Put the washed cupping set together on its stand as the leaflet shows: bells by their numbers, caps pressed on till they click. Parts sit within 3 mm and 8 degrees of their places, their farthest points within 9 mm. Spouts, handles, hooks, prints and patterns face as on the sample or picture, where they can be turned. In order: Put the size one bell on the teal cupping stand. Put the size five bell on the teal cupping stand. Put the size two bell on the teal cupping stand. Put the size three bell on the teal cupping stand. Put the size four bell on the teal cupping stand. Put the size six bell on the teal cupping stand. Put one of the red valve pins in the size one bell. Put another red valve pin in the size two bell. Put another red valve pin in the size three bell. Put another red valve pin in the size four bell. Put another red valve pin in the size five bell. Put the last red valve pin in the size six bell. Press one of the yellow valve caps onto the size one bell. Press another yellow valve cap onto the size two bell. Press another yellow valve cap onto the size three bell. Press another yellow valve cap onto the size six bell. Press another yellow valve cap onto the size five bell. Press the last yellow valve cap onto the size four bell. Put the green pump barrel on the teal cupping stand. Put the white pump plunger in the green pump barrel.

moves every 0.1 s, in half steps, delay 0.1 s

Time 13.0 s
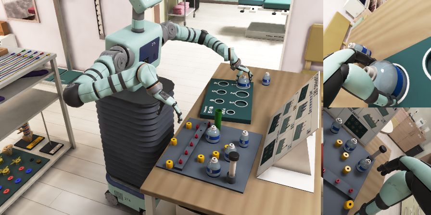C532 R502672509500600500586500448081t513490603i518589604m503590605e411647514 L615716663500600499401500486067t513498605i520417606m505420605e559669728

Lt500503500m500497500
Li500497499
Lt500502500m500498500
Lt500504500i500496499m500498500
L498486500t500503500
L498466500
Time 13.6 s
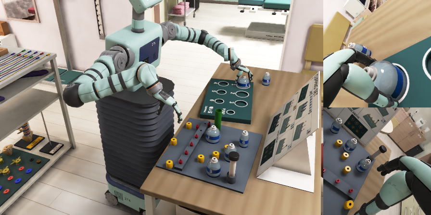C532 R502672509500600500586500448081t513490603i518589604m503590605e411647514 L615716663500600499401500486074t513504605i519417606m505416605e559669728

L500448500t500501500i500497499
L500438502i500499500
L511440506500504500500t500495500i501504500m500506500
L531450514500510500500t500490500i501511500
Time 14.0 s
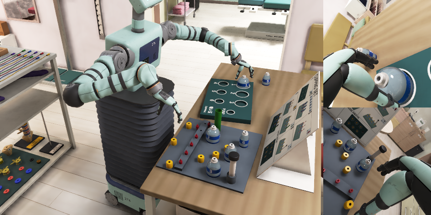C532 R502672509500600500586500448081t513490603i518589604m503590605e411647514 L616707663500600499401500486079t513506605i519413605m505415605e561664729

L558462523500520500500t500494500i500510500m500506501
L582476531500528500500i500504499m500506500
L597486536500534500500t500501500m500501500
L602494539502536500500t500496500i500502500m500503500
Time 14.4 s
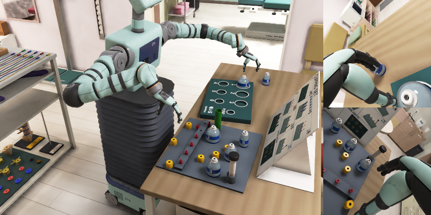C532 R502672509500600500586500448081t513490603i518589604m503590605e411647514 L627699667500600499400500500062t513498605i520424605m505423605e562660729

L595502538502534498500t500500499i500501500m500501500
L584508532499530496500t499500500i500502501
L564510526499524496500t500494500i500504500m500504499
L540514517502514498500t500499500i500501500m500501500
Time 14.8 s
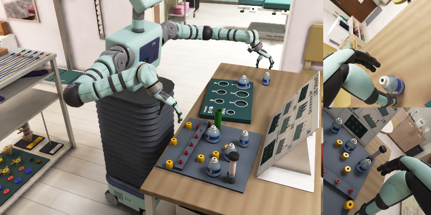C532 R502672509500600500586500448081t513490603i518589604m503590605e411647514 L648699674499600500403499525060t513497605i520425605m505425605e566661723

L518514509502506498500i500499500
L505506503
hold
hold
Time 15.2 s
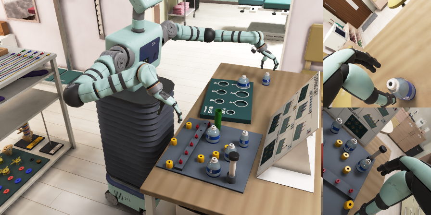C532 R502672509500600500586500448081t513490603i518589604m503590605e411647514 L654702677500600500405500531057t513496605i520426605m505426605e567663719

hold
hold
L498514502
L500534502
L500546502
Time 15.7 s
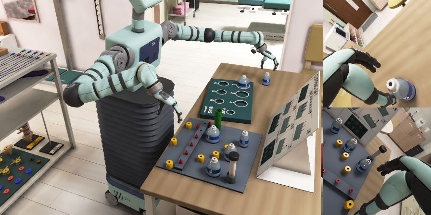C532 R502672509500600500586500448081t513490603i518589604m503590605e411647514 L654704677500600500405500531058t513496605i520425605m505426605e567663719

L498550502
L498544502500500500500
L498536500
L496528501
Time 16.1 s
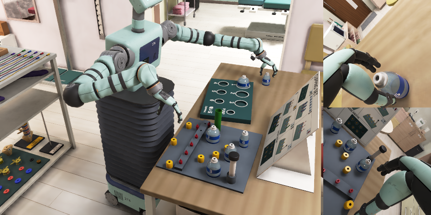C532 R502672509500600500586500448081t513490603i518589604m503590605e411647514 L655714677500600500405500531058t513496605i520425605m505426605e567668717

L496522501
L498510500
hold
hold
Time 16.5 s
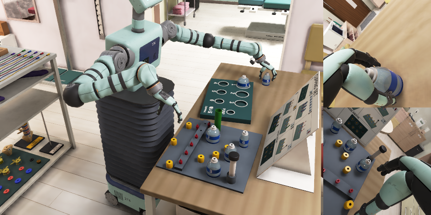C532 R502672509500600500586500448081t513490603i518589604m503590605e411647514 L655720677500600500405500531058t513496605i520425605m505426605e566670716

Lt500498500i500502500m500503500
Lt500495500i500504500m500505500
Li500504500
Lt500496500i500505500m500505500
Lt500496500i500505500m500505500
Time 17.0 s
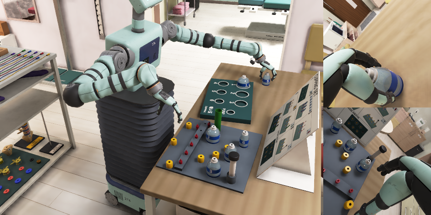C532 R502672509500600500586500448081t513490603i518589604m503590605e411647514 L655720677500600500405500531051t513492605i520429605m505430605e566670716

Lt500496500i500505500m500505500
Lt500496500i500505500m500505500
Lt500496500i500505500m500505500
Lt500501500i500505500m501500500
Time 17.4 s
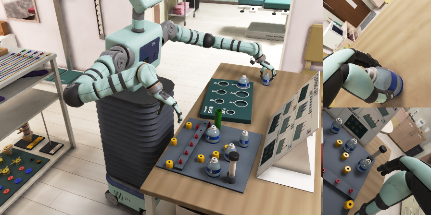C532 R502672509500600500586500448081t513490603i518589604m503590605e411647514 L655720677500600500405500531042t513489605i520434605m505435605e566670716

Lt500495499i500502499m500502499
Lt500489499i499503500m500504499
Lt501484498i499505499m500506498
hold
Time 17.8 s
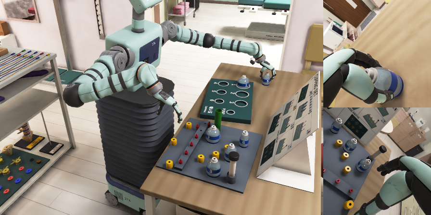C532 R502672509500600500586500448081t513490603i518589604m503590605e411647514 L655720677500600500405500531040t513489604i520436605m505436605e566670716

Lt501485498i499508499m500508498
hold
hold
L496476501
L494454501
